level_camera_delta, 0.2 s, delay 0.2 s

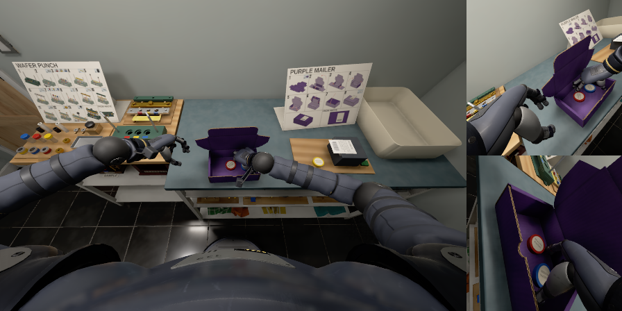R 51 649 364, 17 97 17, -69 0 73, 96, tips 15 -13 123, 24 104 125, 6 106 125, -10 41 65, -22 40 59. L -189 495 317, 35 94 -2, -29 9 -95, 40, tips 15 -19 124, 23 -75 126, 6 -74 125, -10 -41 66, -21 -39 59. Base. Head 0 57. Camera 1547, 0 84 54, 100 0 0

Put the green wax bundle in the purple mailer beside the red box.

R500488497t500501500i500503499m500500500r500499500l500499501 L500500500500500500499t500500500i500501500m500500500r500500500l500500500 B500500500
